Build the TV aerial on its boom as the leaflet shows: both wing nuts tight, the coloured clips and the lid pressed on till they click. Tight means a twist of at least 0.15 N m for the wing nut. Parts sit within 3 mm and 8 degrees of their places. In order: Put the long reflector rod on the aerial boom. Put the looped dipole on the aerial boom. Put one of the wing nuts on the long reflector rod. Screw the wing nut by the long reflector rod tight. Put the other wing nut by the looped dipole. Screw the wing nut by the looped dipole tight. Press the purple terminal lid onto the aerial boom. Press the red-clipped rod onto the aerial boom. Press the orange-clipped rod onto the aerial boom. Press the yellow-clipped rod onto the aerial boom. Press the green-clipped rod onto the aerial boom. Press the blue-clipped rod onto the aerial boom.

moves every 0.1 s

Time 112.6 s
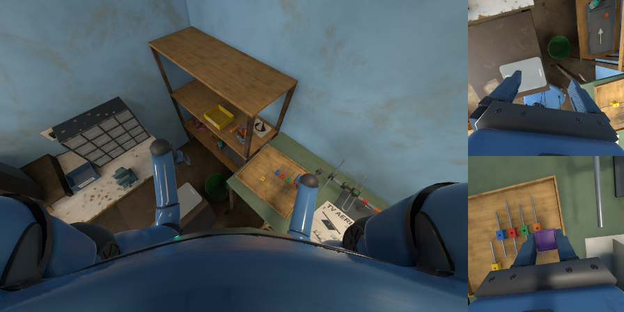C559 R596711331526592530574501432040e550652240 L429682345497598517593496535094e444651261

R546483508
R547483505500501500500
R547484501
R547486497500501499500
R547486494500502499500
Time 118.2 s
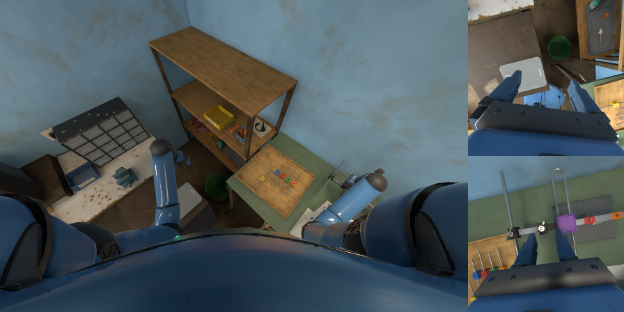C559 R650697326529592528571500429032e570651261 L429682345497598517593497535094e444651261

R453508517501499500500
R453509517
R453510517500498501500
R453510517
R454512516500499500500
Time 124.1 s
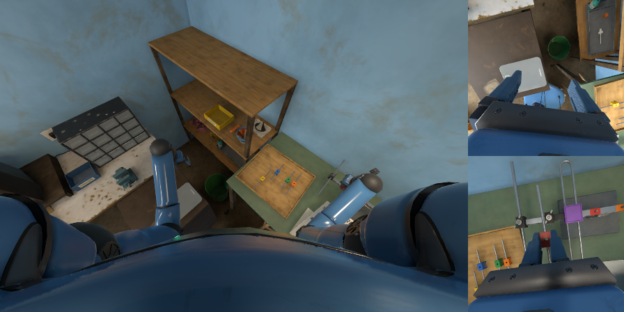C559 R648694323528591529572500431021e566652258 L429682345497598517593496535094e444651261

R545496478500501500500
R545497478
R543498479500501499500
R539500481
R531505484499501500500
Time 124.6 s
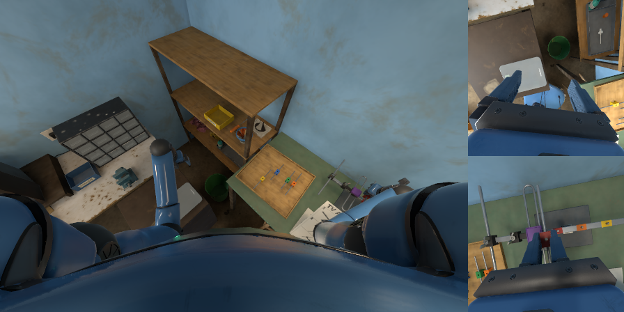C559 R671694311528591529571500430021e581648262 L429682345497598517593496535094e444651261

R523508488
R514510494
R505509498
R501505499
hold
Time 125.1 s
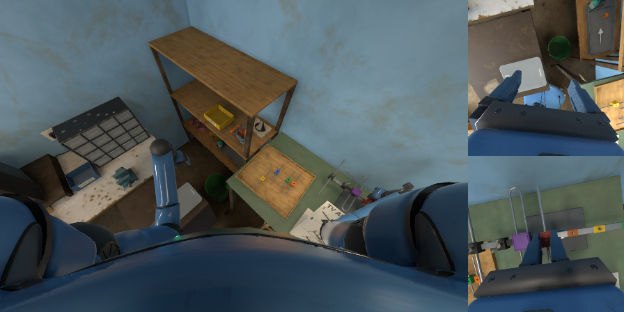C559 R677698309528592528571500430021e586646262 L429682345497598517593497535094e444651261

hold
hold
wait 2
R500508500
R499516500501501499500
R499517500
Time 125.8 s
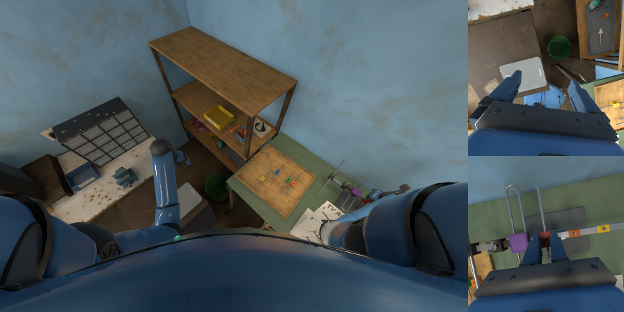C559 R676703309529591529570500429021e585646262 L429682345497598517593497535094e444651261

R500516499
R500513499
R500511500
R500511500
R499513500
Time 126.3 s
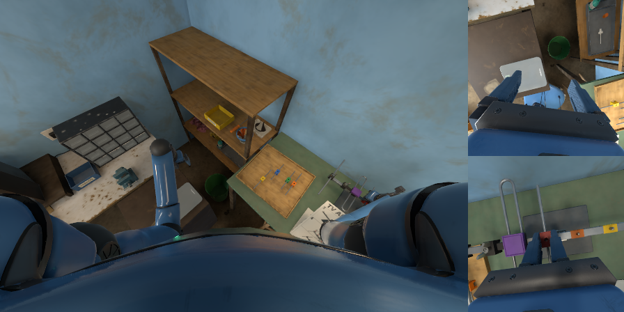C559 R678707310531590530570500429021e587646263 L429682345497598518593496535094e445652261

R500514500
R500512500
R500506500
R500500500
R500499500
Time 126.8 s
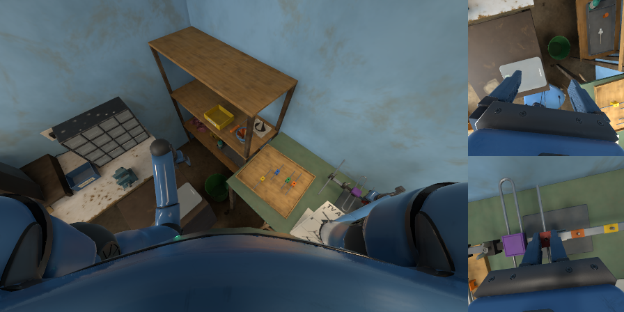C559 R676707309530591529570500429021e585646262 L428682345497598517593497535094e443651260

R500498500
hold
hold
R500498500500500501515
hold
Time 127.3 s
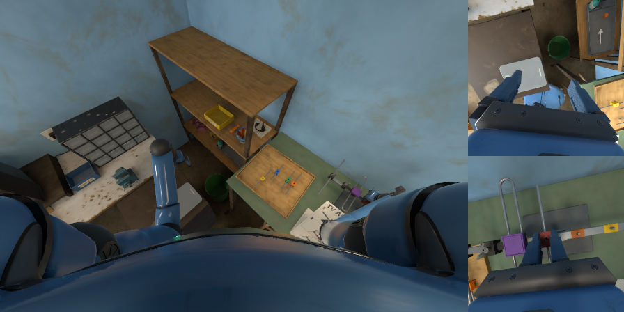C559 R676707309529591529570500429021e585646262 L429682345497598517593497535094e443651261

R500498499500500500500
hold
hold
hold
hold
hold
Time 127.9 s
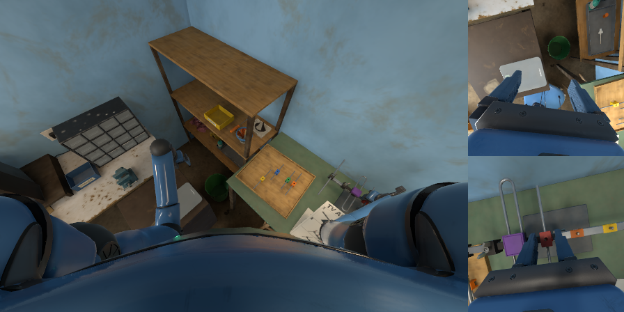C559 R677707309529591529570500429036e586646262 L429682345497598517593497535094e444651261

R498488501
R494475504500500500496
R483470511
R471473518500499500500
R461485524
